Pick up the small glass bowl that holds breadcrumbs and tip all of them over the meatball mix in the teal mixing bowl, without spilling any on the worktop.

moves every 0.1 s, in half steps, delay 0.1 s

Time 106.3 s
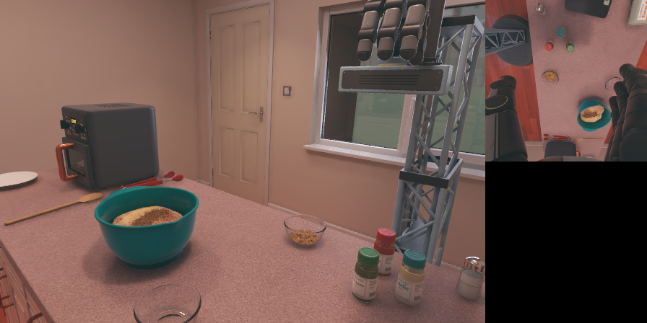C515 R567486384500600500434500425152t500408676i530590678m500590678r470590678e594357480

hold
R496512509498500499500
R489532524497498496500
R477554540494496490500
R468570554490496484500
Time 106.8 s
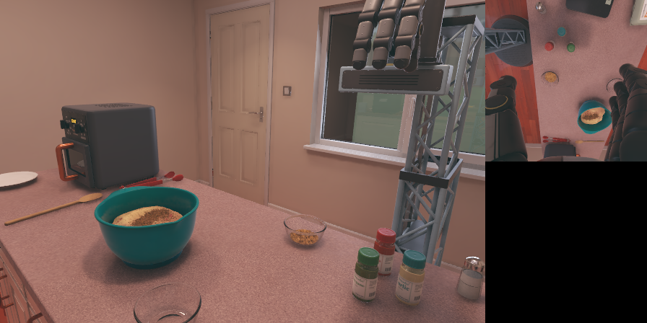C515 R565492389503600498435500424152t500408676i530590678m500590678r470590678e590357482

R463578560487494481500
R462580562486494478500
R463580560486494478500
R462582562485494480500
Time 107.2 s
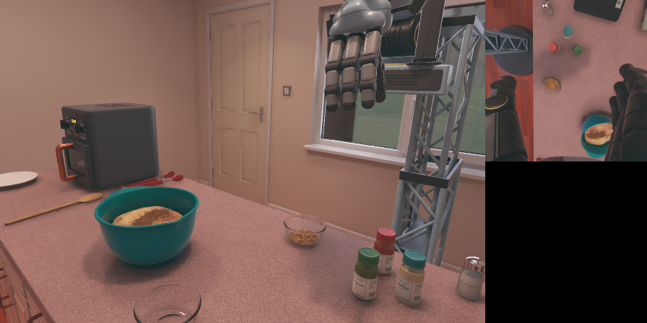C515 R557509401518598489439502421152t500408676i530590678m500590678r470590678e573364489

R462582562487494481500
R462582562487494481500
R465582561487494481500
R465584561487494481500
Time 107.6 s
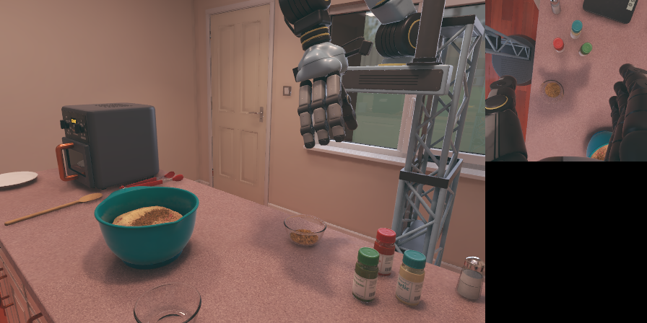C515 R549527414532593481443503418152t500408676i530590678m500590678r470590678e552377501

R465584556486494478500
R465586556486494478500
R467588555485494480500e421604560
R470590554485492480500e439596535
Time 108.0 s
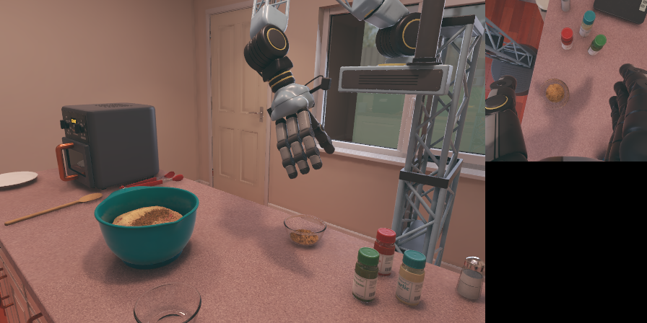C515 R542546426547584474448503415152t500408676i530590678m500590678r470590678e532399515

R474590550484492477500e448596516
R476594546485492475500e452602504
R479596541485492475500e458606491
R489596532484494477500e467606476
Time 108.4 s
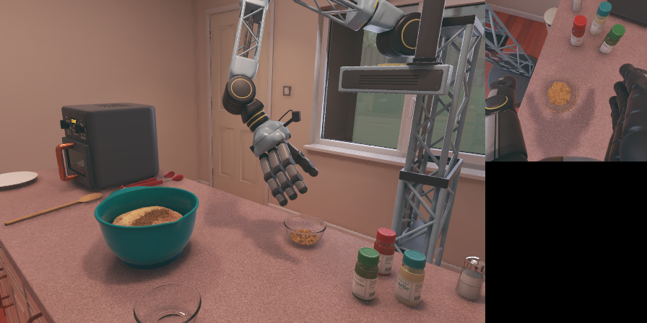C515 R537566436563571469454501411152t500408676i530590678m500590678r470590678e521421516

R500584520490496484500e479588470
R508564506496498494500
R508538502
R506514501
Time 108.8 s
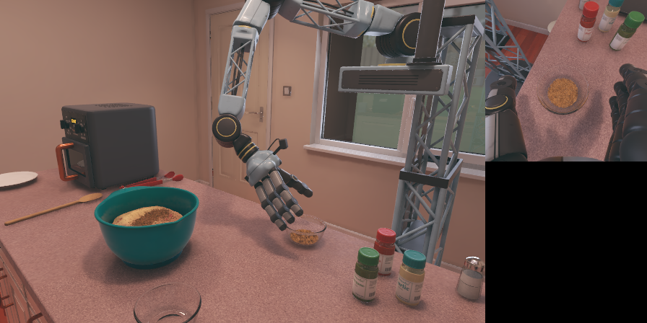C515 R538580438569564467456500410152t500408676i530590678m500590678r470590678e518436513

hold
hold
hold
hold
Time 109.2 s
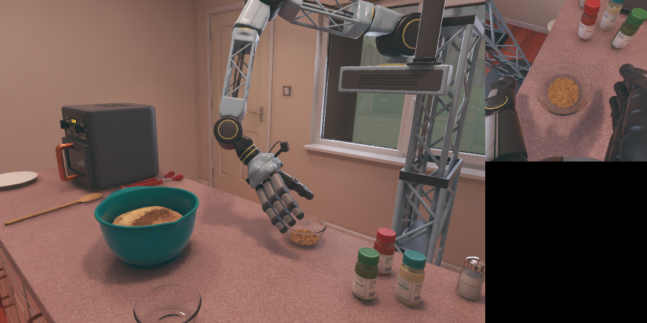C515 R538580438569564467456500410152t500408676i530590678m500590678r470590678e518435513

R507516499t500502500i500498500m500498500r500498500
R515534496t500505500i500495500m500495500r500495500
R518544495t500508500i500492500m500492500r500492500
R515546496t500510500i500491500m500491500r500491500
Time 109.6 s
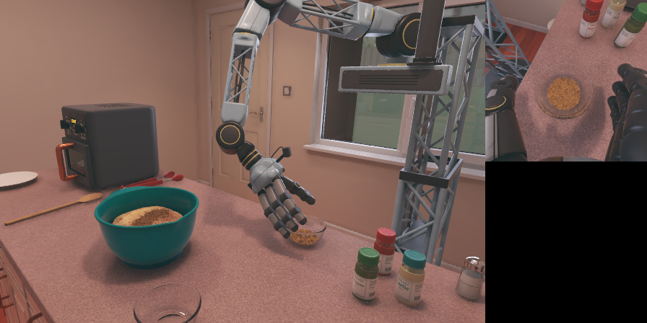C515 R540586438569564467456500410148t500413676i530584679m500584679r470584679e517441511

R510542498t500510499i500490499m500490499r500490499
R504532500t500509499i500490499m500490499r500490499
R502516501t500507500i500490500m500490500r500490500
R502506501t500506500i500490500m500490500r500490500
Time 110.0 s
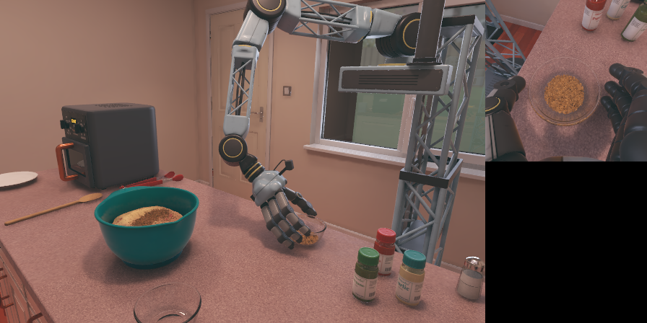C515 R542593437569564467456500410124t500424676i530571678m500571678r470571678e516447511

Rt500506500i500489500m500489500r500489500
Rt500507500i500489500m500489500r500489500
Rt500508499i500489500m500489500r500489500
Rt500509499i500489500m500501500r500489500
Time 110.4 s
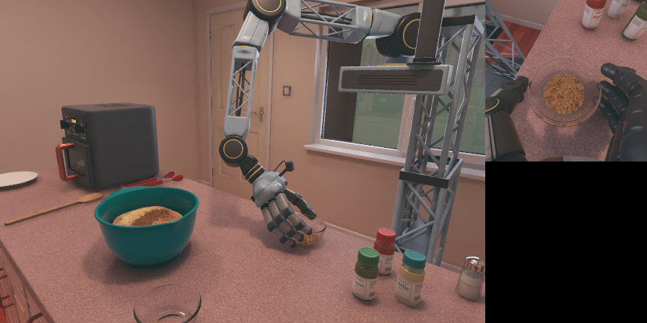C515 R542593437569564467456500410106t500431676i530558678m500560678r470558678e516447511

Rt500496500i500495500m500502500r500495500
Rt500500501i500500501m500498500r500501500
Rt500506501i500499500m500492500r500498500
Rt500515501i500495500m500491500r500494500
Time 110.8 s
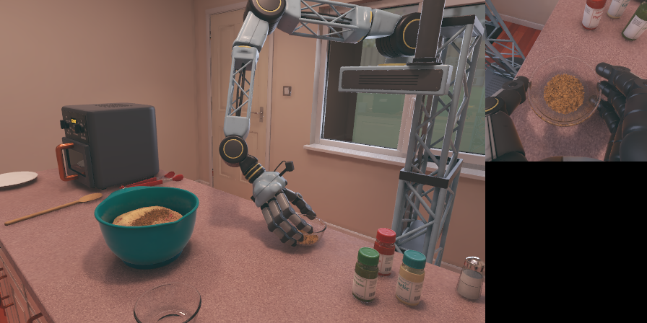C515 R542593437569564467456500410106t500431676i530554678m500561678r470554678e516447511

Rt500518500i500493499m500490500r500492500
hold
Rt500518500i500493500m500484500r500488500
Ri500495500r500487499
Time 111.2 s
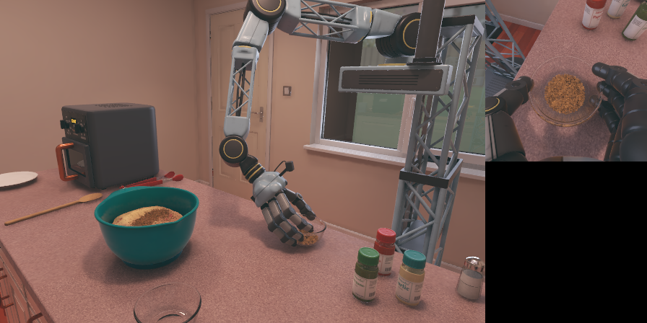C515 R542593437569564467456500410103t500435676i530546678m500562678r470554678e516447511

R499496502
R499482502498500499500m500483500
R495462502
R487438500500502500500e507446508
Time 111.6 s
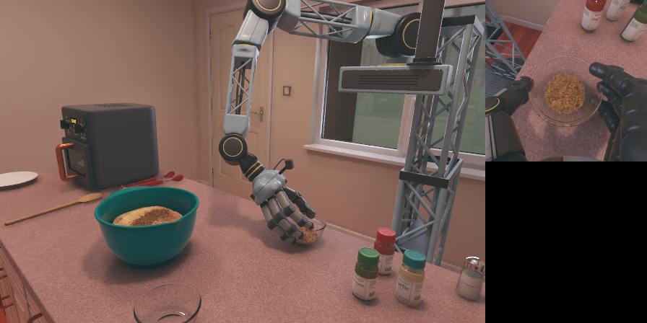C515 R541589437569564466456500410103t500435676i530543678m500561678r470554678e516444512

R477418498500506500500e511428514
R461410497500518500500e511426534
R445414499500530500500e511430552
R428424499498536499500e509446555
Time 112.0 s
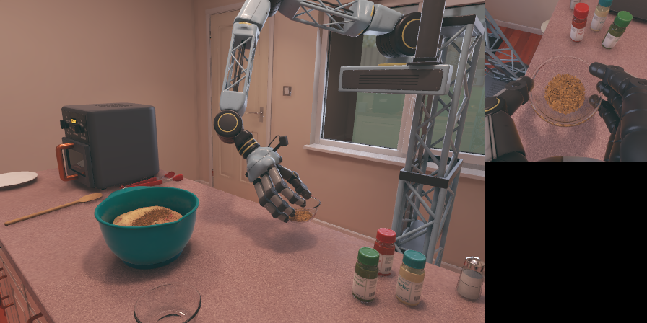C515 R533571437563565458445500417103t500435676i530543678m500561678r470554678e519428518

R417434494499536497500e508460548
R411444491499534497500
R405452491498532499500
R401462493500530500500
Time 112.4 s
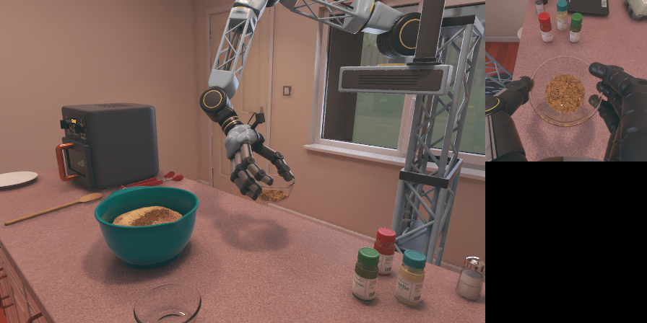C515 R513559435551564443425500433103t500435676i530543678m500561678r470554678e521421527

R399468490500528500500
R398476487500524500500
R400482491497518501500
R413486492497510501500
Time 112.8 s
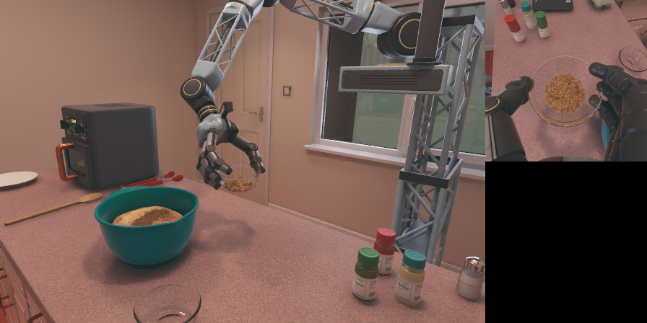C515 R491553432541564435415500447103t500435676i530543678m500561678r470554678e520422529

R433492493499506502500
R465496495
hold
hold
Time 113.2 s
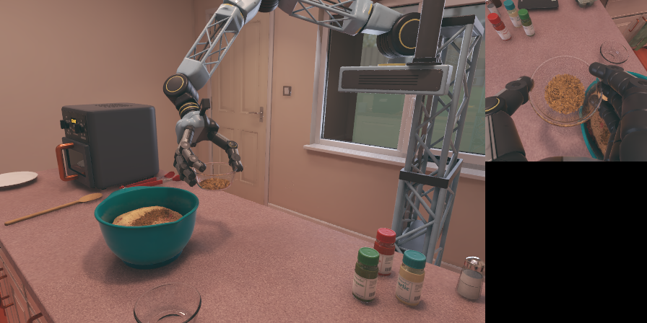C515 R482552431539564434414500449103t500435676i530543678m500561678r470554678e519425527

hold
hold
hold
hold
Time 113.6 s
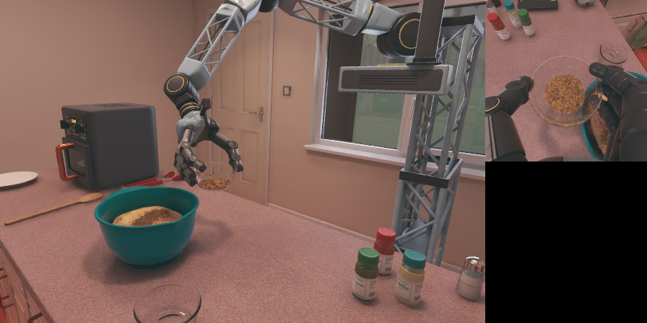C515 R482552431539564434414500449103t500435676i530543678m500561678r470554678e519425527

hold
hold
R495494497500498509500
R484490497502498519500
R463488494505500527500
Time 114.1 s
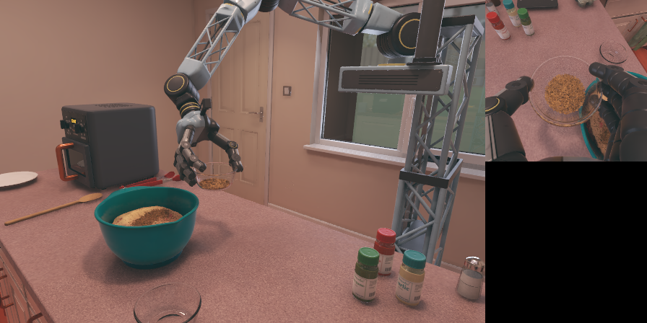C515 R481552431536566434414496449103t500435676i530543678m500561678r470554678e520423527

R443490491506504534500
R423490490507506537500e511472476
R414492490507508537500
R413494488509510537500
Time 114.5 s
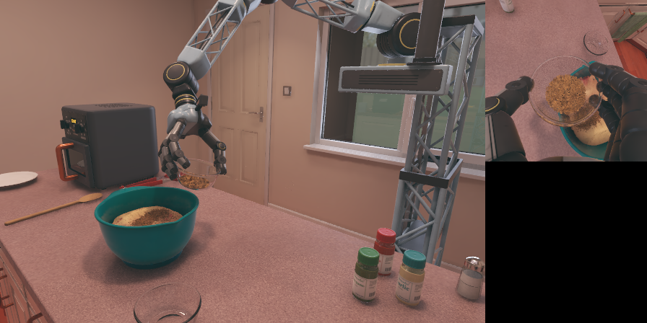C515 R467550429518575437416478450103t500435676i530543678m500561678r470554678e522418523

R418496486509510537500
R420496487509508537500
R424498488509508537500
R428500488511508538500
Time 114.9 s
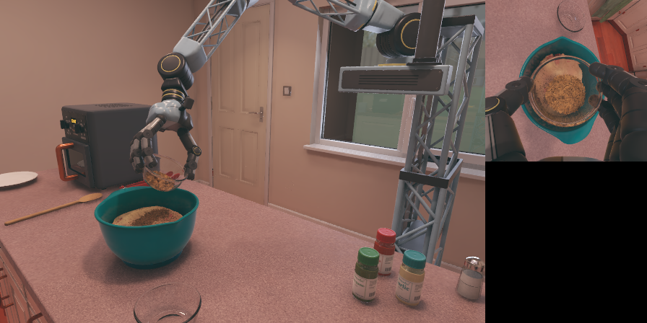C515 R449550426494581441422459453103t500435676i530543678m500561678r470554678e523417518

R433500488511506538500
R445498485511504538500
R459498489511502538500
R482496491510498540500
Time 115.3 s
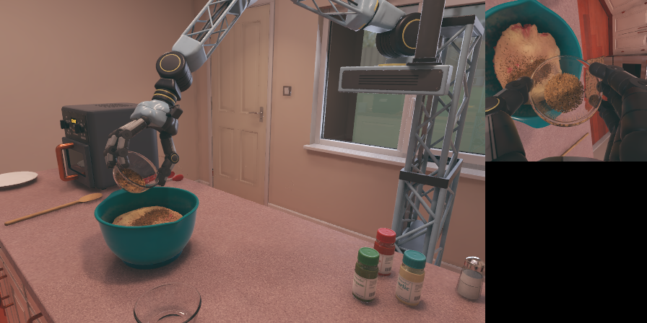C515 R435550424470580448433443451103t500435676i530543678m500561678r470554678e523417513

R500494491509494537500
R511492494509492537500
R516492494507490537500
R520494496507490537500
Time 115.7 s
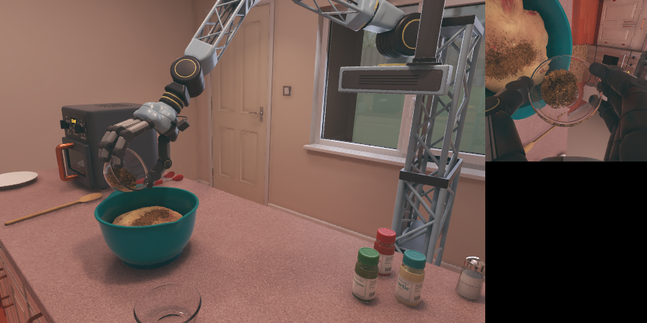C515 R434549422451572451454431444103t500435676i530543678m500561678r470553678e523417517

R520496496505490536500
R520496496505488536500e487524532
R520498496505488536500e487528527
R518498500504490533500
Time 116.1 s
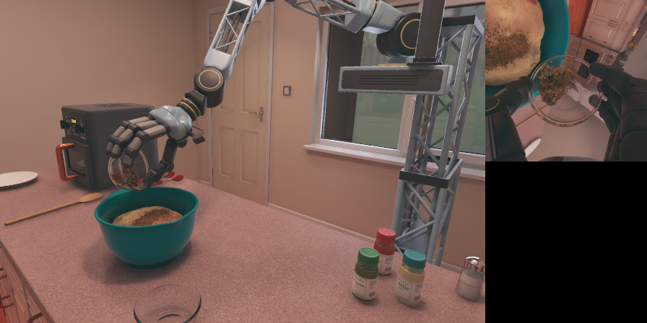C515 R438548421438560450478425438103t500435676i530543678m500561678r470553678e521421522

R518500500501492531500
R517500497502492529500
R516502499500492529500
R515502501501492527500
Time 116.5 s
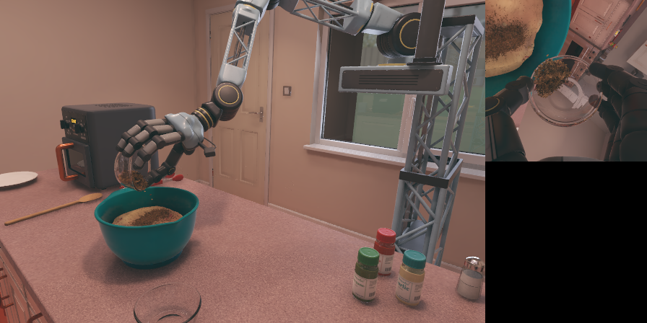C515 R441547420429546447500424435103t500435676i530543678m500561678r470553678e519426524

R516504503501492527500
R513502501501492527500
R513504501499492526500
R514502502499492526500e490540511
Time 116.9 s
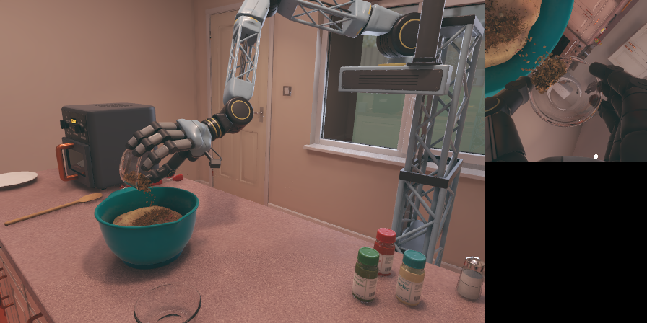C515 R444547420425532442518426435103t500435676i530543678m500561678r470553678e517433525

R514500504498492528500
R514498504498492528500
R513498501499492526500
R511500501499492522500
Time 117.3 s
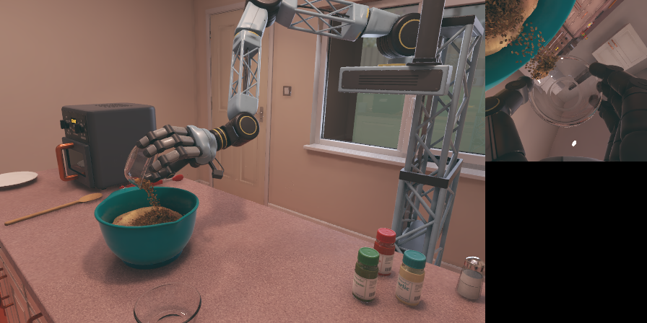C515 R447547421424517438536431437103t500435676i530543678m500561678r470553678e516440526

R507500503498494519500
hold
hold
hold
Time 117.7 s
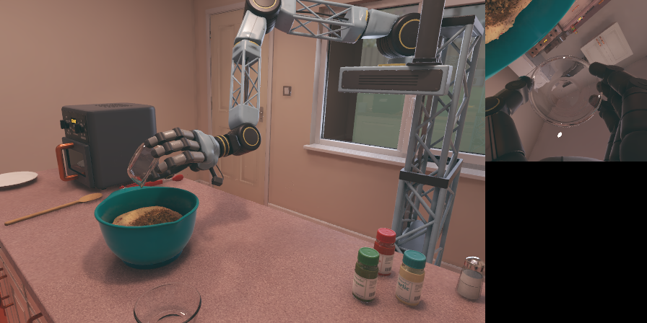C515 R448547421425508435545435439103t500435676i530543678m500561678r470553678e515443526

hold
hold
hold
hold
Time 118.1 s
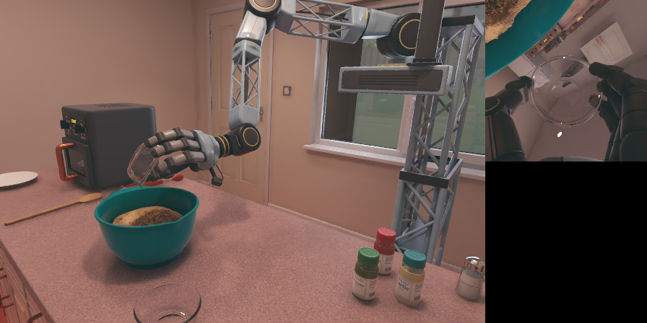C515 R448547421425508435545435439103t500435676i530543678m500561678r470553678e515443526

hold
hold
R524496505501500494500
R549496510500500487500
R558494512500500476500
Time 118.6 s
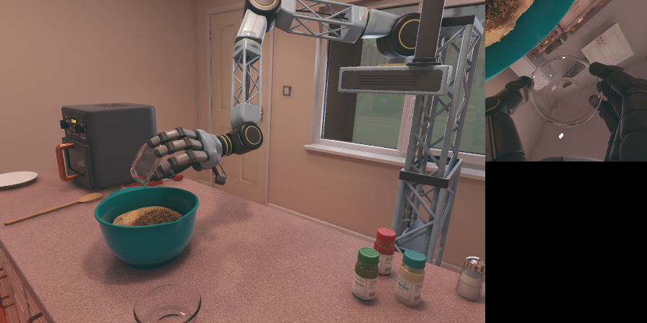C515 R453547422425512435542433439103t500435676i530543678m500561678r470553678e516440527

R557496511502500468500
R555496510504498464500
R557498511504498462500
R558496512504498462500
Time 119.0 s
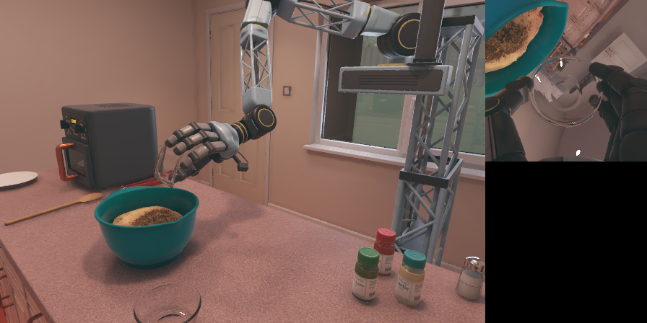C515 R465547424431532435524425438103t500435676i530543678m500561678r470553678e518428531

R558498512504500462500
R558500512504500462500e518448522
R561500511504498462500e518454524
R560500513504498462500e518456517
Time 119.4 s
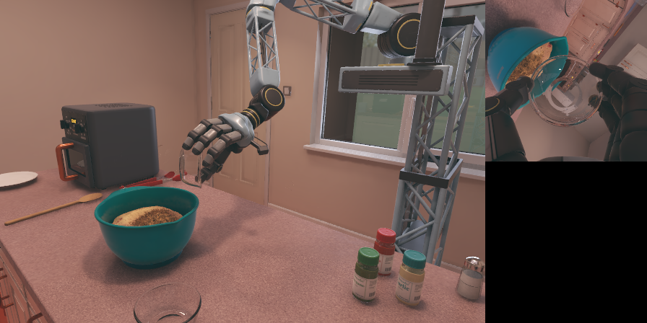C515 R478548427443551436503423436103t500435676i530543678m500561678r470553678e522416535

R561500511504498464500e518458517
R561504511504498462500e517464517
R560506513503498461500e515470516
R558506512503500461500e512476517
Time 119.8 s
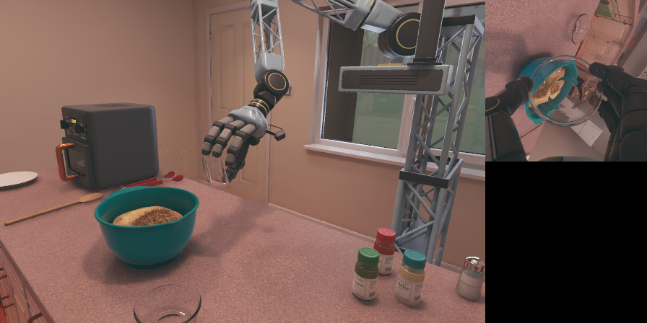C515 R492549429459566437483427434103t500435676i530543678m500561678r470553678e526409539

R558508512504500462500
R557512509504498462500
R557514509504498462500
R555514510504498462500
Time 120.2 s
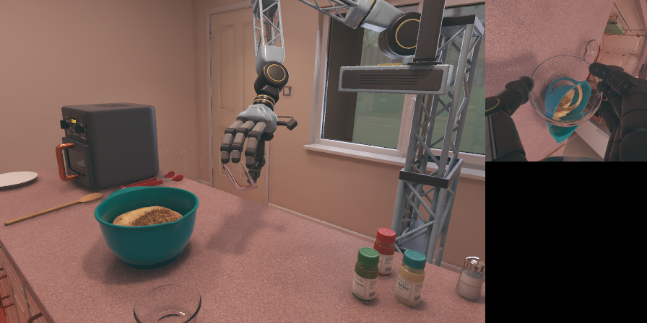C515 R505552431479576439464436432103t500435676i530543678m500561678r470553678e527406541

R554516512503498461500
R552520511503498461500
R550522510504498462500
R547524509504498462500
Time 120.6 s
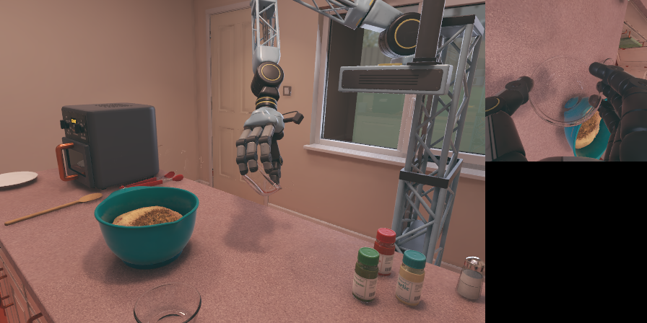C515 R517556434501581441448450430103t500435676i530543678m500561678r470553678e526408544

R545526508504500462500
R542528509504500462500
R541530511503498461500
R538534509502498463500
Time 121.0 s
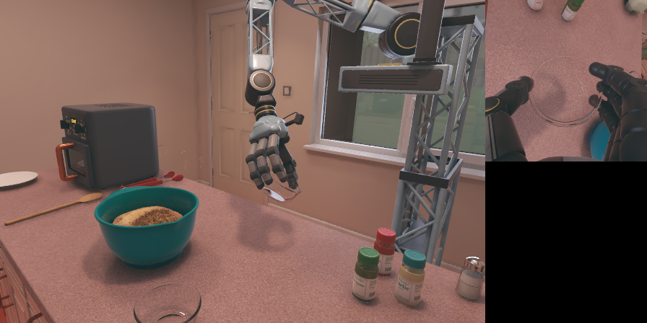C515 R527562435524579443437468429103t500435676i530543678m500561678r470553678e523416545

R536536508504500464500
R534538507504498462500
R531542504504498462500
R531554506503500466500
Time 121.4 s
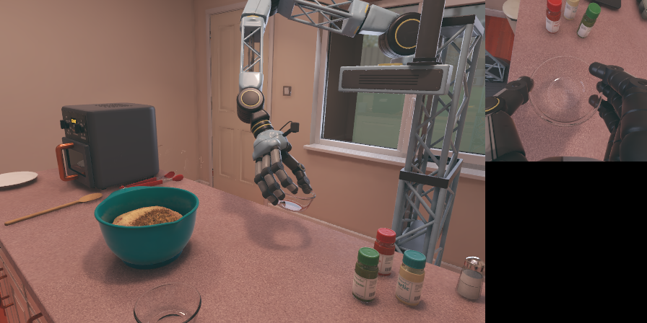C515 R535570437545571446432489428103t500435676i530543678m500561678r470553678e518430543

R531564506503500470500
R526568506502500481500
R520566505
R514558502
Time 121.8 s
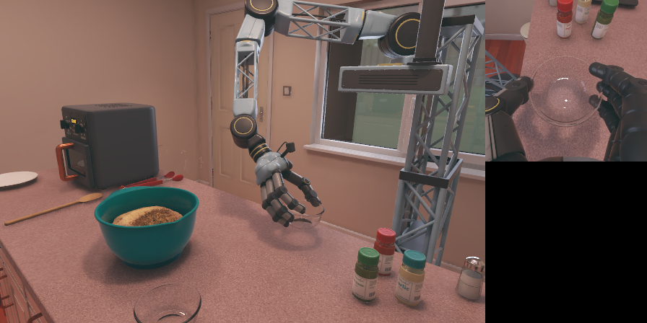C515 R540585438555564447431500428103t500435676i530543678m500561678r470553678e515447542

R510546502
R504534502
R502522501e498516490
R502510501e499504488
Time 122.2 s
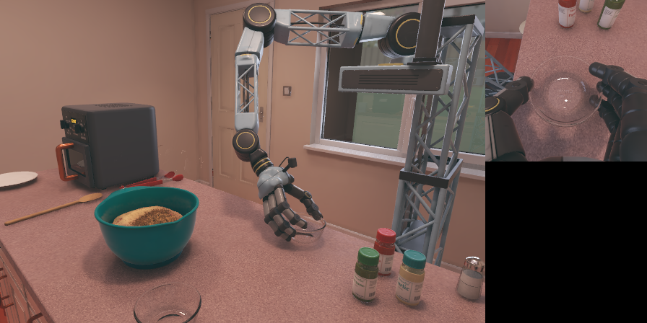C515 R542593438555564447431500428103t500435676i530543678m500561678r470553678e514454540

R500502500e500500496
hold
hold
R500500500t500513500m500487500r500491499
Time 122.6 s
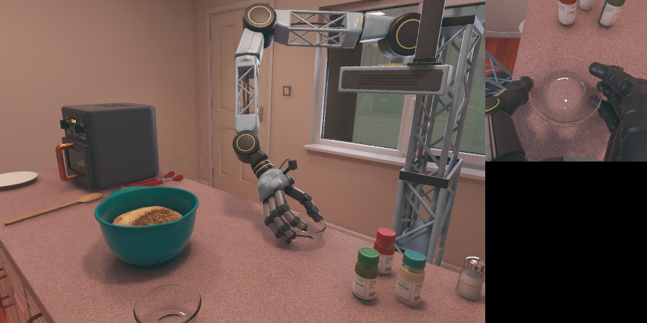C515 R542593438555564447431500428103t500435676i530543678m500561678r470553678e514454540

R500502500t500504500m500496500r500497500
Rt500499500m500501500r500501500
Ri500501500
Ri500502500m500501500r500501500
Rt500499500m500501500r500501500
R502500501t500498500i500504500m500503500r500503500
Rt500495500i500509500m500506500r500508500
Rt500493500i500515500m500508500r500511500
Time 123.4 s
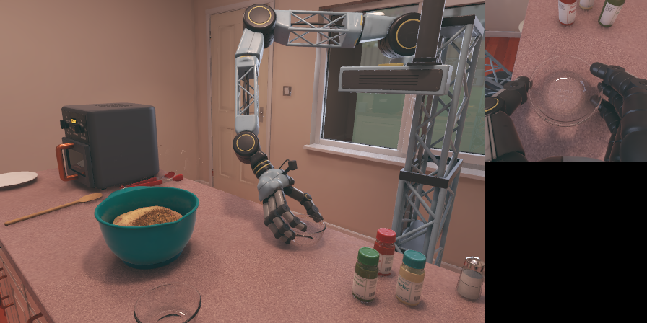C515 R542593438555564447431500428112t500431676i530548678m500566678r470558678e514454540

R499498502t500491500i500520500m500510500r500512500
R495484506t500491500i500520500m500510500r500512500
R489466510t500494500i500517500m500511500r500512500
R480444519t500492500i500515500m500511500r500511500
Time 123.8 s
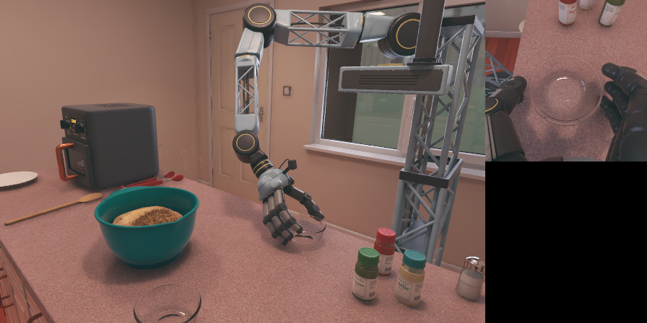C515 R541591439555564447430500428132t500422676i530569678m500577678r470572678e515451541

R471430528t500489500i500513500m500510501r500511500
R463420536t500489500i500512500m500505501r500509500
R459416540i500506501m500504500r500506501
R455418543t500496500i500506500r500506500
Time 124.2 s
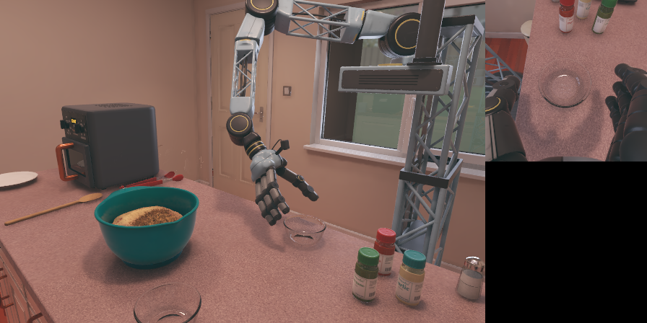C515 R534576445554565447430499428152t500410676i530586678m500589678r470586678e518435548

R455424545
R460436539
R468450529
R482474516
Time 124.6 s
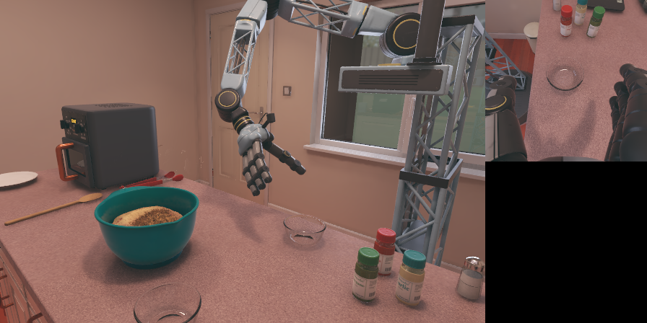C515 R525560454554565447430499428152t500407676i530591678m500591678r470591678e522424554

hold
R500500500
hold
hold
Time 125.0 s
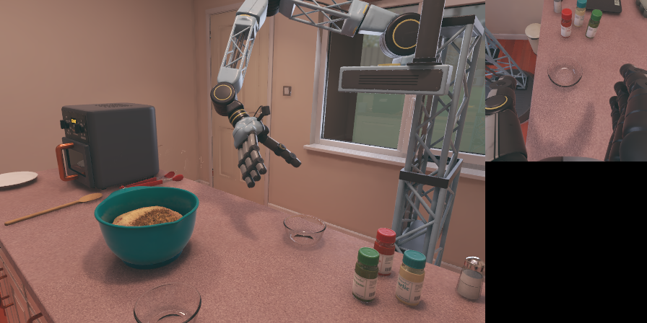C515 R524558455555564447431500428152t500407676i530591678m500591678r470591678e522424555

hold
hold
hold
hold
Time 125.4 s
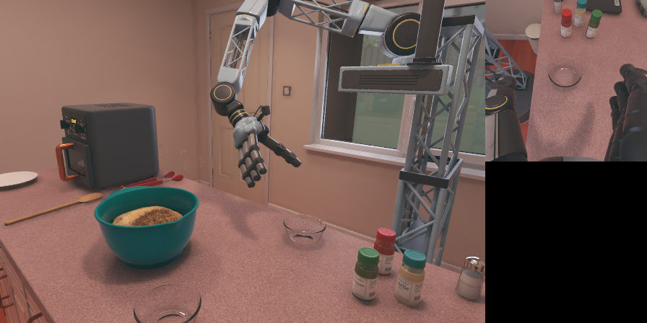C515 R524558455555564447431500428152t500407676i530591678m500591678r470591678e522424555

hold
hold
hold
hold
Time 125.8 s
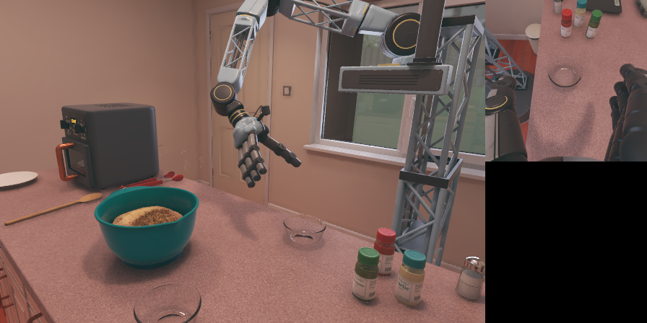C515 R524558455555564447431500428152t500407676i530591678m500591678r470591678e522424555

done
